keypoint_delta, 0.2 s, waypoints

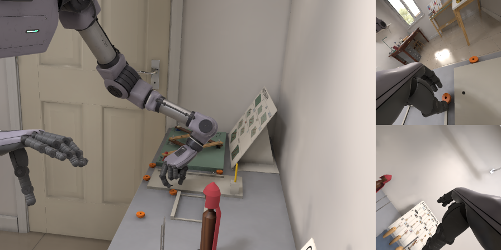R -220 344 688, 65 71 -27, 75 -64 14, 96, tips 15 -12 123, 26 105 124, 5 106 125, -16 106 122, -40 102 103. L -10 641 1314, 0 100 0, 92 0 40, 31, tips 15 -24 125, 23 -70 125, 5 -70 125, -11 -40 66, -27 -38 59. Base. Camera 690, 2 31 95, 100 -6 0

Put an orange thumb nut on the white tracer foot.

R500500500500500501500500501i500500500m500500500r500500500 L500500499496500500505501504t500500500i500500500m500500500r500500499l500500500 B500500500
